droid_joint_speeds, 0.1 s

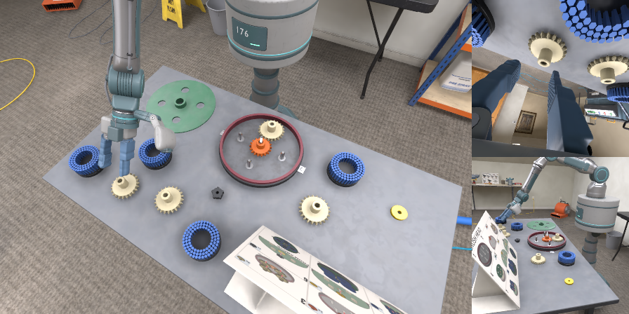R joints 7 66 86 -47 -18 30, 789 -37 84, 65 15 -74, -23 97 0, 52. Torso joints 292. Base. Camera 871 437 694, -41 -31 -86, -54 84 -5

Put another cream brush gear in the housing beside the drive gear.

[-0.05, 0.23, -0.31, -0.10, 0.07, 0.15, 0.43, 0.000, 0.000, 0.000, 0.00]
